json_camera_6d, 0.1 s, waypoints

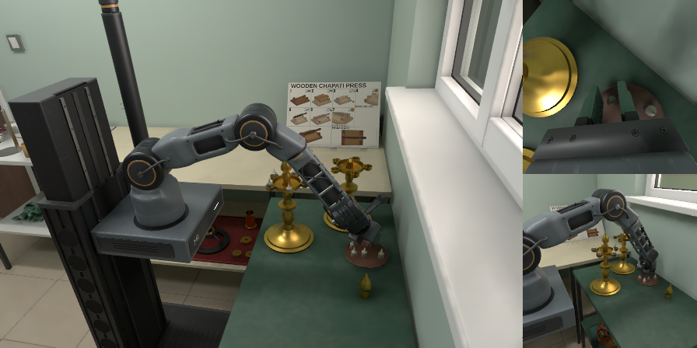R 334 187 1131, 55 44 71, 63 33 -70, 26. Base. Camera 757, -6 -88 -47
{"arm": {"position": [0.334, 0.187, 1.131], "rotation": [0.541, -0.835, 0.100, 0.634, 0.328, -0.701], "gripper": 0.026}, "base": [0.000, 0.000, 0.000]}

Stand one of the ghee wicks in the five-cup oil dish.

{"arm": {"position": [0.334, 0.187, 1.131], "rotation": [0.541, -0.835, 0.100, 0.634, 0.327, -0.701], "gripper": 0.011}, "base": [0.000, 0.000, 0.001]}
